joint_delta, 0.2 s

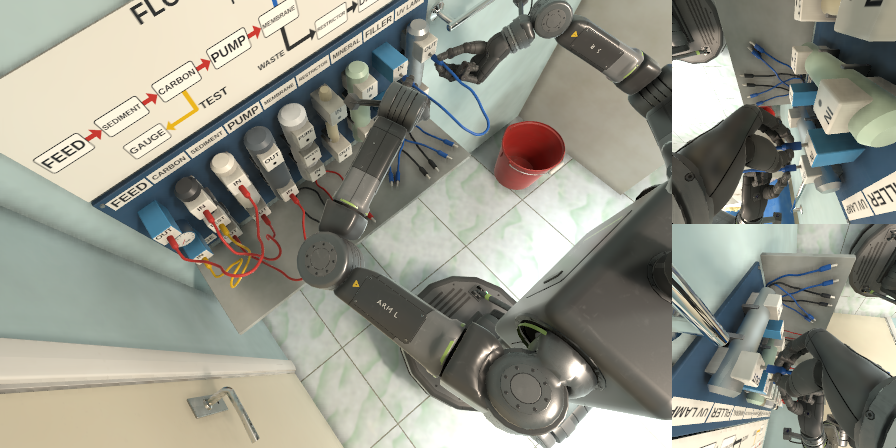R joints 41 54 -26 101 -86 64 -21, 542 -224 300, 64 77 6, -8 14 -99, 6, tips 16 36 124, 24 58 126, 8 56 126, -10 43 56, -22 42 51. L joints 79 15 -73 89 -111 61 20, 547 -126 300, 56 -81 -16, 15 -9 98, 5, tips 15 -36 124, 25 -56 126, 5 -56 126, -10 -43 56, -22 -42 51. Torso joints 379. Base. Camera 151 338 972, 35 -16 -92, -64 -76 -11

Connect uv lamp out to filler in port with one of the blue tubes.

R503497499495499500498494t503525490i497486495m498486493r500500500l501499501 L500497500491502498493495t503474490i496514495m501513493r500500500l500500500 B500500500
